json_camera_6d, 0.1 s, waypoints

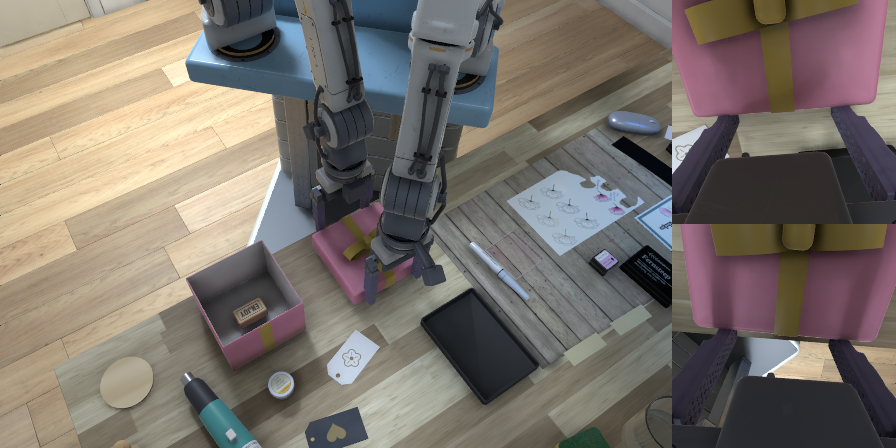R 12 -13 985, 0 54 84, -85 44 -28, 80. L 94 97 909, 0 57 82, 85 -43 30, 80. Camera 844, 0 -56 -83
{"right": {"position": [0.012, -0.013, 0.985], "rotation": [0.525, 0.717, -0.459, -0.851, 0.441, -0.284], "gripper": 0.080}, "left": {"position": [0.094, 0.097, 0.909], "rotation": [-0.524, -0.697, 0.489, 0.852, -0.428, 0.302], "gripper": 0.080}}

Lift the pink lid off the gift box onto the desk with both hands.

{"right": {"position": [0.016, 0.000, 0.994], "rotation": [0.522, 0.707, -0.477, -0.853, 0.434, -0.290], "gripper": 0.080}, "left": {"position": [0.094, 0.103, 0.925], "rotation": [-0.538, -0.698, 0.473, 0.843, -0.445, 0.302], "gripper": 0.080}}
